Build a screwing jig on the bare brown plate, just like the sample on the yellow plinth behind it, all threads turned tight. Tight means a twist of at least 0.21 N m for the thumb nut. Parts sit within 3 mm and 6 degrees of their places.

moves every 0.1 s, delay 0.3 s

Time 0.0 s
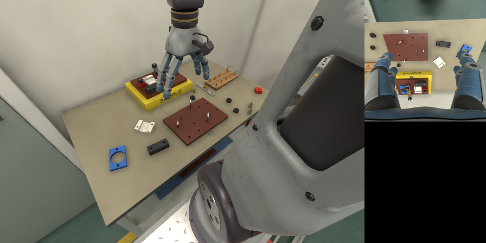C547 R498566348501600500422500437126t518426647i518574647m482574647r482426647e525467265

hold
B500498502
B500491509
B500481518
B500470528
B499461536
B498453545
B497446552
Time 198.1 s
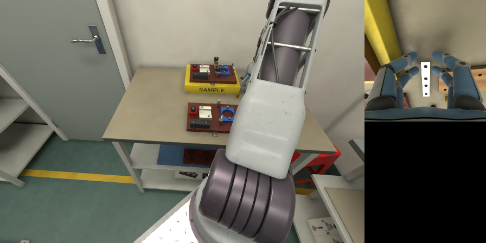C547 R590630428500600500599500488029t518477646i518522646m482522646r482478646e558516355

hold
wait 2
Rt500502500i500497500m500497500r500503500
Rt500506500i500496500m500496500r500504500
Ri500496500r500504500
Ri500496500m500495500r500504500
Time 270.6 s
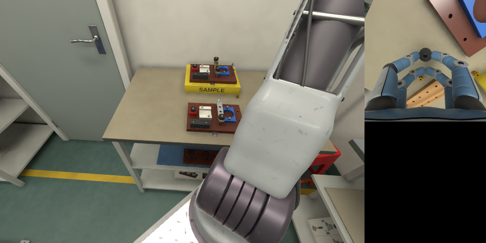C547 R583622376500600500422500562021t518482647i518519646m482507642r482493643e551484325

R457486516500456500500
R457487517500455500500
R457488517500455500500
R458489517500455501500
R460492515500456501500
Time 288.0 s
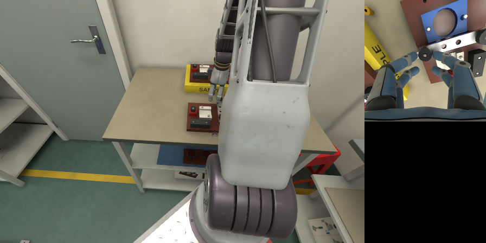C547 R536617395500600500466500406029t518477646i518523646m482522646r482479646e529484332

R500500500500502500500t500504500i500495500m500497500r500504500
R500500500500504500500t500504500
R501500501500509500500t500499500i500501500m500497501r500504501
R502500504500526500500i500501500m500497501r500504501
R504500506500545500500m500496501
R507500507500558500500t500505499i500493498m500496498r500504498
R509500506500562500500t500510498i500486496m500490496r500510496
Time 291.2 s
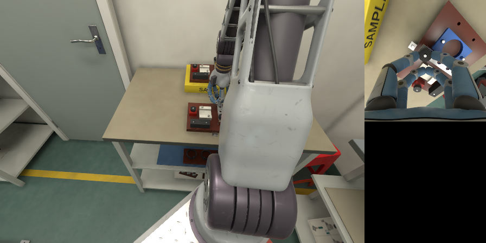C547 R536618391500600500537500407021t519482646i518519646m482506643r482495643e529483330

hold
R500500500500499500500t499508497i501487495m500494497r500506497
R500500500500498500500t500503499i500496499m500498499r500502499
R500500500500497500500t500499500i500501500m500501500r500499500
R500500499500492500500
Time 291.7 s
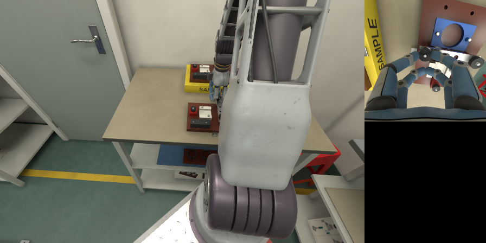C547 R536618392500600500513500401021t519481646i518519646m482506643r482495643e529483330

R501500496500474500500t500499500m500501500r500499500
R502500493500454500500t500499500i500501500m500501500r500499500
R505500491500441500500t500497500i500503500m500503500r500497500
R507500492500437499500t500496500i500504500m500503500r500497500
R508500494500436499500t500497500m500503500r500497500
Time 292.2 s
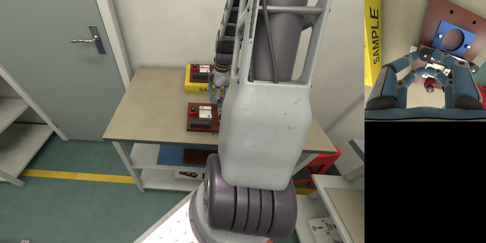C547 R536618391500600500545500411025t519480646i518521647m482508644r482493644e529483330

R509500496500435500500t500499500i500501500m500507501r500493501
R511500498500435500500t500501500i500499500m500509502r500490502
R511500500500435500500i500498500m500509502r500490502
R510500502500436499500m500506502r500493502
R509500505500436499500m500504501r500496501
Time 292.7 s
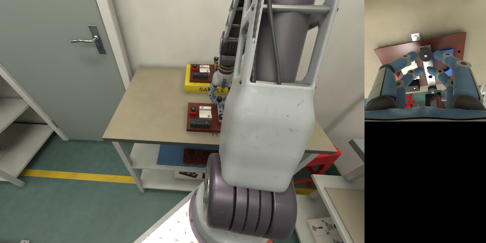C547 R540618388500600500600500500032t519476647i518524647m482515645r482485645e531482328

R508500507500435499500
R506501508500435500500
R504500509500435500500r500499500
R502500510500435499500
R500500511500435499500
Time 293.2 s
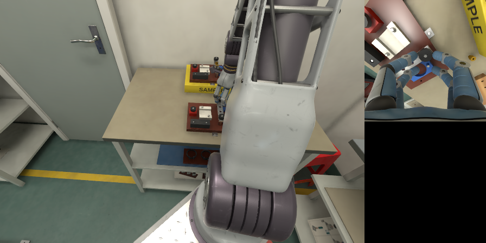C547 R545618391500600500544500590029t519477647i518523647m482522646r482478646e533483329

R498500510500436499500
R495500509500436500500
R493500508500435500500
R492500507500435500500
R491500504500435499500
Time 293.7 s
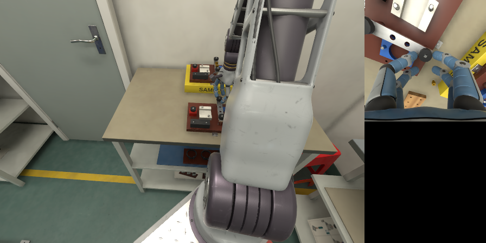C547 R544618395500600500439500579030t519477647i518523647m482522646r482478646e533485332

R490500502500436499500
R489500500500436499500
R490500498500436500500
R491500496500435500500
R492500494500435500500
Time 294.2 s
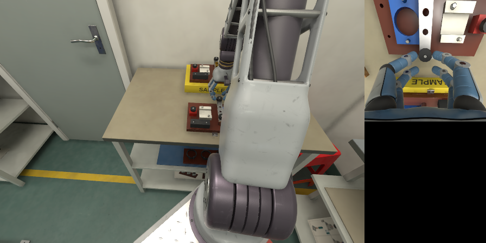C547 R540618397501600500402501480030t519477647i518523647m482522646r482478646e530486333

R493500492500439500500
R496500494500460500500
hold
hold
R500500500500500500500
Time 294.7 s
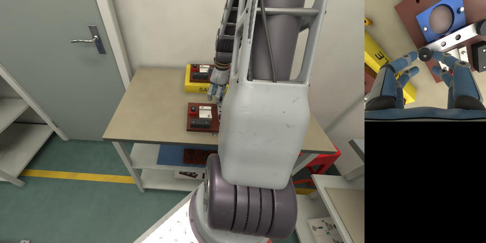C547 R536618395500600500464500407030t519477647i518523647m482522646r482478646e529484332

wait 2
R500500500500501500500t500503500i500497500m500497500r500503500
R501500500500502500500t500505500i500495500m500496500r500505500
R501500501500504500500i500495500m500496500
R501500502500509500500t499500500i500495500m500496500r500505500
R502500504500526500500t500502499i500497499m500498499r500502499
R504500506500545500500t500507498i500490497m500493498r500507498
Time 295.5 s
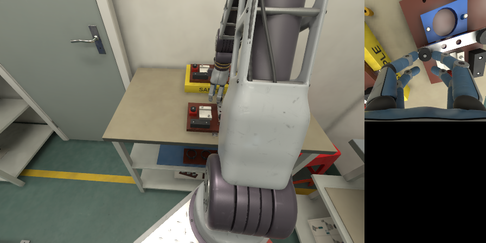C547 R536618395500600500464500407024t519480647i518520647m482519646r482481646e529484332

R507500507500558500500t500511496i500485494m500488495r500512495
R508500506500562501500t500512496i500483493m500487495r500513495
R510500504500564501500t500513496i500482493m500490496r500510496
R511500501500565500500
R511500499500565500500
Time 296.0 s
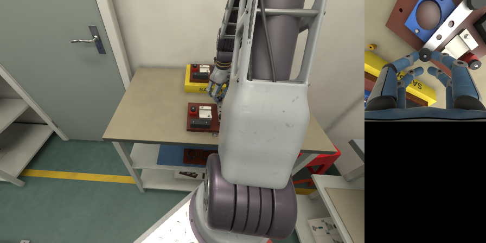C547 R539618397500600500410500456021t518482646i518519647m482508642r482493642e530485333

R510500497500565500500
R509500494500565501500
R507500493500564501500
R506500491500564501500
R503500490500565500500
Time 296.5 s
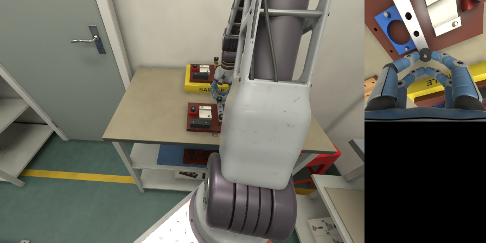C547 R544618396500600500421500562020t518482647i518519647m482507642r482494642e532485333

R501500489500565500500
R499500489500565501500
R497500490500565501500
R495500491500564501500
R493500493500564500500
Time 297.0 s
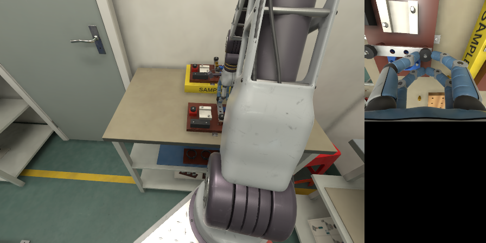C547 R545618392500600500520500598020t518483647i518519647m482507642r482494642e533484330

R491500494500565500500
R490500496500565501500i499481492
R490500498500565501500i499481493
R490500501500564501500
R490500503500564500500
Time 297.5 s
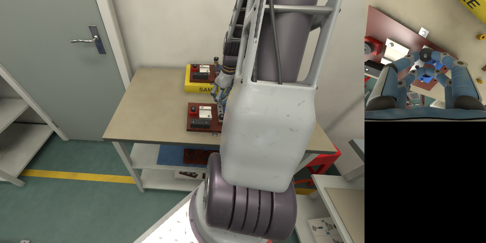C547 R542618388500600500597500525020t518483647i518519647m482507642r482494642e531482328

R490500505500565501500
R492500507500565501500
R494500508500565501500i499481493
R496500509500561500500i499481493
R498500506500540500500i499481492
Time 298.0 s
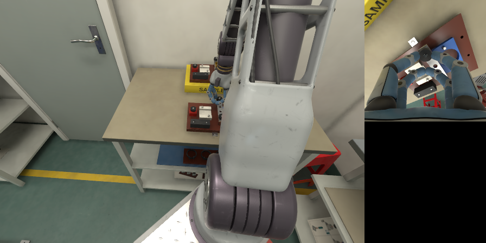C547 R537618390500600500565500424020t518483647i518519647m482507642r482494642e529483329

R499500503500517500500i499482493
Ri498482493
Ri498482493
Ri498482493
Rt500506498i499490497m500498499r500502499
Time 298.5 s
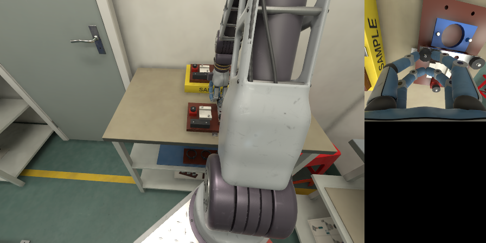C547 R536618392500600500513500401020t518483647i518519647m482507642r482494642e529484331

R500500500500499500500t499500500i500499500m500499500r500501500
R500500499500498500500t500499500i500501500m500501500r500499500
R500500499500496500500
R500500497500484500500t500499500i500501500m500501500r500499500
R501500494500463500500m500501500r500498500
R504500492500446500500t500496499i500504499m500504500r500496500
R506500492500439499500t500495499m500504500r500496500
R508500493500437499500t500497499
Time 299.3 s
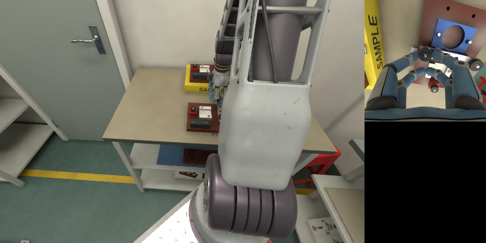C547 R536618392500600500528500404025t518480647i518521647m482508642r482493643e529483330

R509500494500436499500t500499500i500501500m500506502r500493502
R510500497500436500500t500501500i500499500m500508503r500492503
R510500499500436500500i500498500m500508503r500491503
R510500502500436499500t500501500m500506502r500494502
R510500504500436499500m500504501r500496501
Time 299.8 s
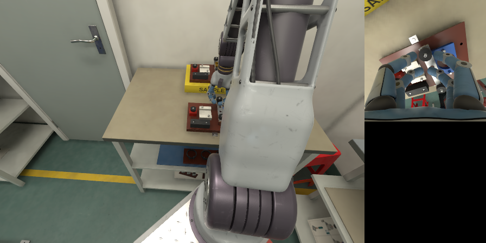C547 R539618388500600500597500477033t518476646i518525646m482514643r482486644e530482328

R509500506500436499500
R507500507500436499500
R505500508500436499500
R503500510500436500500
R501500510500436500500
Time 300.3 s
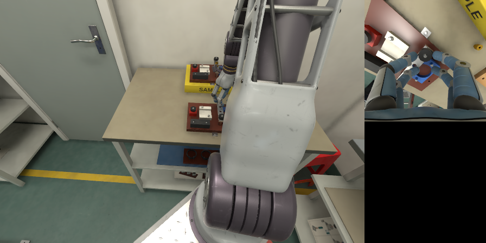C547 R544618390500600500564500577030t518477646i518523646m482522646r482478646e533483329

R499500510500436499500
R497500510500436499500
R495500509500436499500
R493500508500436499500
R491500505500436499500
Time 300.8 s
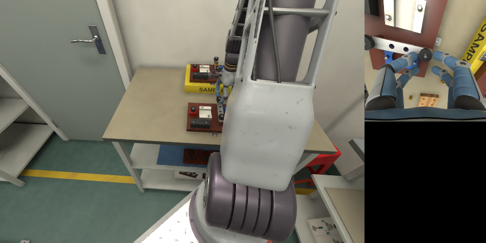C547 R545618394500600500460500592030t518477646i518523646m482522646r482478646e533485332

R490500503500436500500
R490500501500436500500
R490500500500436499500
R490500497500436499500
R491500495500436500500
